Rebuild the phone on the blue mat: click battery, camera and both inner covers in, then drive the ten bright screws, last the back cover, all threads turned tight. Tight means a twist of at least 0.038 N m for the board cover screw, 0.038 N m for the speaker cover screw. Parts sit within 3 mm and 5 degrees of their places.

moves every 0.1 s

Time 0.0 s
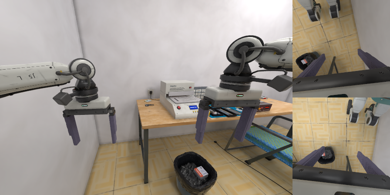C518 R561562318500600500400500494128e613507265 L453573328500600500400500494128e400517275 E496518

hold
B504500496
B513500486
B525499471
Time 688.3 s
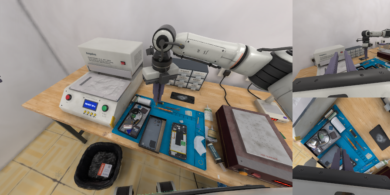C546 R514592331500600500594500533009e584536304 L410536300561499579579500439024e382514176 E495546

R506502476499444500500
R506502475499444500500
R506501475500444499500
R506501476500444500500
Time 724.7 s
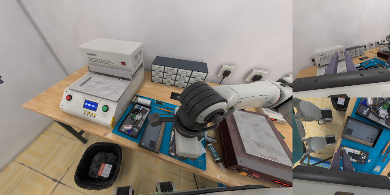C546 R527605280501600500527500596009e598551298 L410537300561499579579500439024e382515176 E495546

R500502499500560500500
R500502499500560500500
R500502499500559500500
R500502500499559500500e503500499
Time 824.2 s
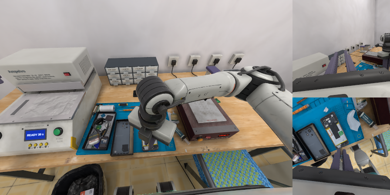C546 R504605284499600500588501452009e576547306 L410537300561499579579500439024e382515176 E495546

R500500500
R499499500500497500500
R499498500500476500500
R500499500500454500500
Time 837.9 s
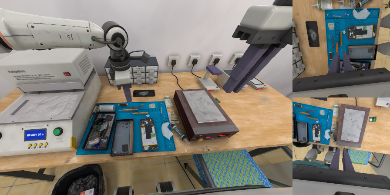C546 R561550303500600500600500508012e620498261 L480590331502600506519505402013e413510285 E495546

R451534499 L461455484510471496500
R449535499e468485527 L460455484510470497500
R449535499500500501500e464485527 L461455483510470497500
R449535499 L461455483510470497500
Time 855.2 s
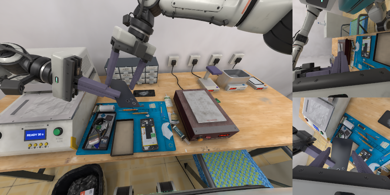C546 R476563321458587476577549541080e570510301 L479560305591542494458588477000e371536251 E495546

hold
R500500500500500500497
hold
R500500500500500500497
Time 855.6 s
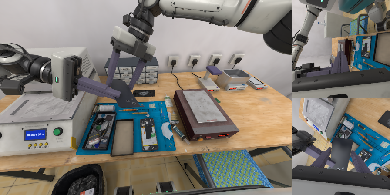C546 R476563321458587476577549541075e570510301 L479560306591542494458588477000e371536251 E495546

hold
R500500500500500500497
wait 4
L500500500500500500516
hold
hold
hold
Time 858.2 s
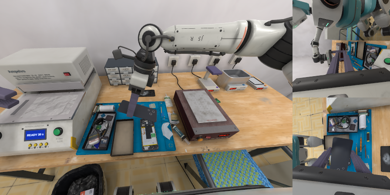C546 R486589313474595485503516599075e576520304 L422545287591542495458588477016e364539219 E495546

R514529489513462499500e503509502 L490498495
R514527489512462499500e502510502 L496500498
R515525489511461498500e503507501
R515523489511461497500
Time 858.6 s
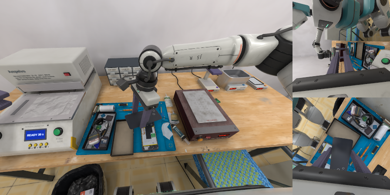C546 R492599309482598489453501588075e577524304 L421545286591542494458588477016e364538218 E495546

R514519490510461497500
R514517490508461497500
R514514490507460496500
R515511489507460495500
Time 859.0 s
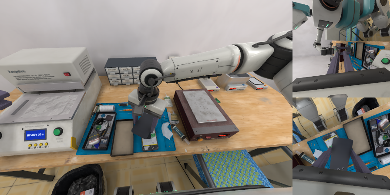C546 R499608304493600496408495538075e578527305 L421545286591542494458588477016e364538218 E495546

R514508489506460495500
R514506489505460495500e497497500
R511510492503470496500e497498500
R505517496501486497500 L500500500
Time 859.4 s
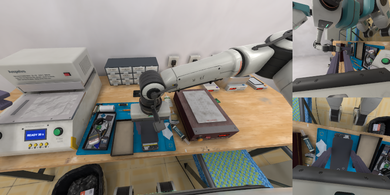C546 R504612300500600501401500489075e577526305 L421545286591542494458588477016e364538219 E495546

R501519499500497499500
R500515500
R500508500
hold
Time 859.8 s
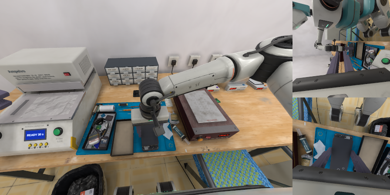C546 R504617300501600500401501488075e576529306 L421545286591542494458588477016e364538219 E495546

hold
hold
R500504496500500500490
R501507492500500500490
R501508492500500500490
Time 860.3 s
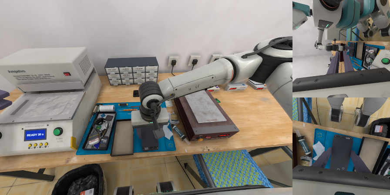C546 R504619298501600500401501488075e576530306 L421545286591542494458588477016e364538219 E495546

R500507495
R500506497
R500504499
R500502500
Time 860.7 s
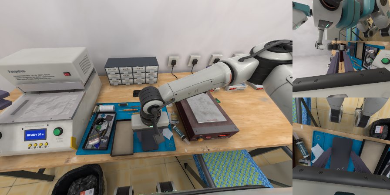C546 R504622296501600501401501488074e575532306 L421545286591542494458588477016e364538219 E495546

hold
R500501500
R500501500500500500510
R500500500500500500506
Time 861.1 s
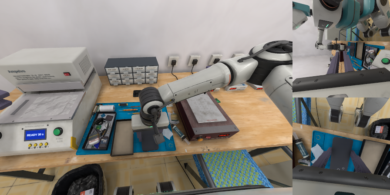C546 R504622296501600501401501488074e575532306 L421545286591542494458588477016e364538219 E495546

hold
hold
hold
hold
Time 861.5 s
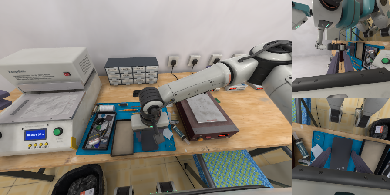C546 R504622296501600501401501488080e575532306 L421545286591542494458588477016e364538219 E495546

hold
R500497500
R500495501500500500460
R500495506500500500460
R499496512500500500460
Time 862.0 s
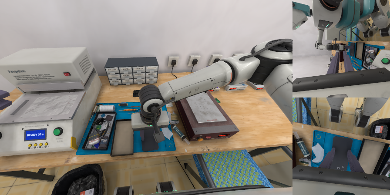C546 R504621297500600501401501488048e575531306 L421545286591542494458588477016e364538219 E495546

R498498515500500500476
R498499515
R499500511
R499500506
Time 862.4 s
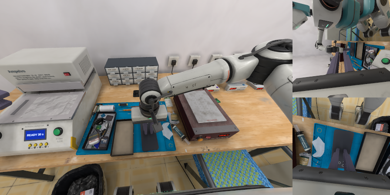C546 R504620303501600500401501488016e575531306 L421545286591542494458588477016e364538219 E495546

hold
hold
R500500500500500500484
hold
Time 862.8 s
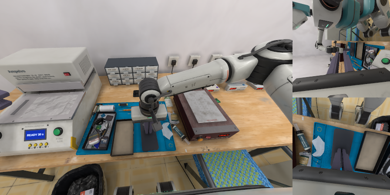C546 R503620304501600500401501488000e575531306 L421545286591542494458588477016e364538219 E495546

hold
R500503500
R500505500
R500505500
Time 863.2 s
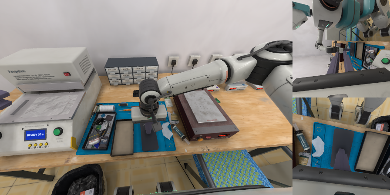C546 R503621304501600500401501488000e575532306 L421545286591542494458588477016e364538219 E495546

R500504500
hold
R500501500
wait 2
R501505500
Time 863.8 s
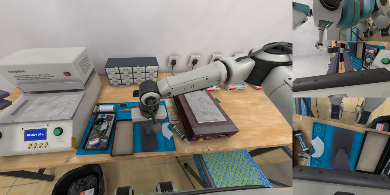C546 R503622304500600500401501488000e575533306 L421545286591542494458588477016e364538219 E495546

R501509499
R502512498
R502515498
R503517497
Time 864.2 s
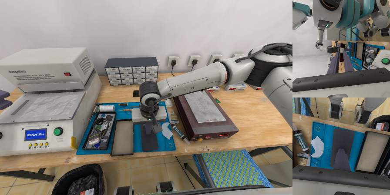C546 R503622304500600501401500488000e575533307 L421545286591542494458588477016e364539219 E495546

R503519497
hold
R503520497
R503520497499500501500
R503520497499500502500
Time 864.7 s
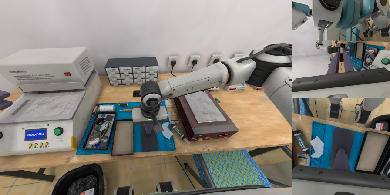C546 R503622305498600502401498488000e576533307 L421545286591542494458588477016e364539219 E495546

R503520497500500500500
R503520497501500497500
R503520497500500495500
R503520497498500495500
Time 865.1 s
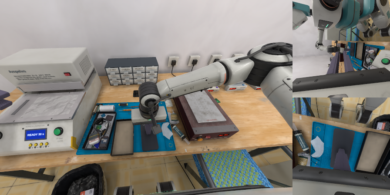C546 R503622305502600502401502488000e575533307 L421545286591542494458588477016e364539219 E495546

R503520497497500498500
R503520497497500502500
R503521497
R503522496500500500500
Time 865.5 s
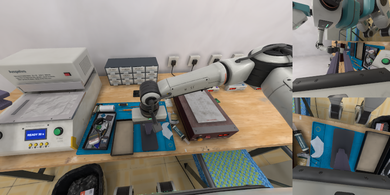C546 R503622305500600500401500488000e575534307 L421545286591542494458588477016e364539219 E495546

hold
hold
hold
R502516498
R502509499
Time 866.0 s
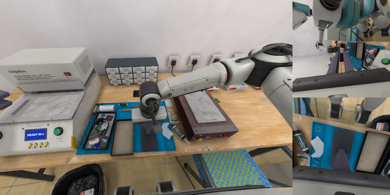C546 R503622305500600501401500488000e575533307 L421545286591542494458588477016e364539219 E495546

R501503499
R500498500
R500493500
R500488501e500490499
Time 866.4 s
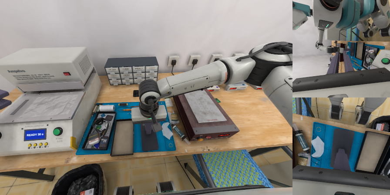C546 R503620304501600500401501488000e575532306 L421544286591542494458588477016e364538219 E495546

R500482501e502485498
R503477500500500500540e506486497
R522474499500500500540e525486492
R542473497500500500540
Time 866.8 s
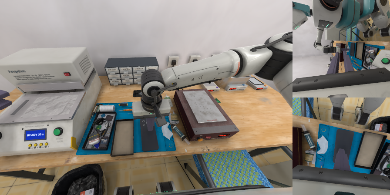C546 R508611304501600501401501488006e581526304 L421545286591542494458588477016e364538219 E495546

R550473496500500500540
R551474497500500500533
R551474497
R551473497
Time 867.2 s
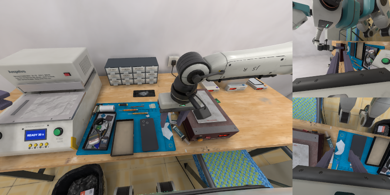C546 R530599303499600501401500488061e604523293 L421545286591542494458588477016e364538218 E495546

R551473497e543495462
R552473496
R552473496
R550474497
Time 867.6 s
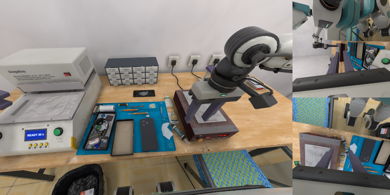C546 R549588302499600501401499488061e623523274 L421545286591542494458588477016e364538219 E495546

R544477497
R537481498
R526486499
R516492500
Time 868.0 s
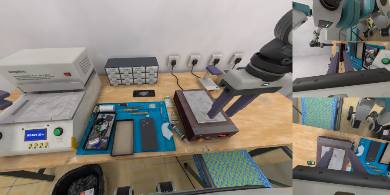C546 R568578300499600501401499488061e631527262 L421545286591542494458588477016e364538219 E495546

R507497500
R502499500
hold
hold
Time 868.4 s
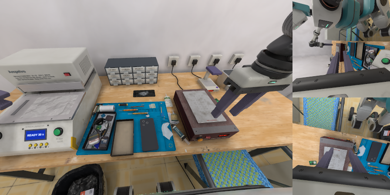C546 R570577300500600501401500488061e632527261 L421545286591542494458588477016e364538218 E495546

hold
hold
hold
hold
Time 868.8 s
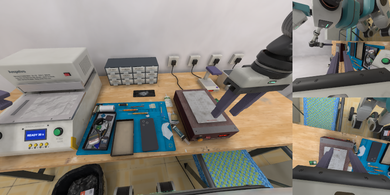C546 R570577300500600501401500488061e632527261 L421545286591542494458588477016e364538219 E495546

hold
hold
hold
hold
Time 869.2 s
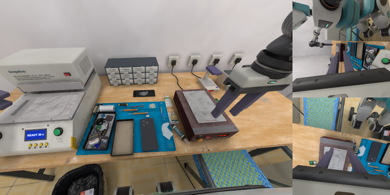C546 R570577300500600501401500488061e632527261 L421545286591542494458588477016e364538219 E495546

done
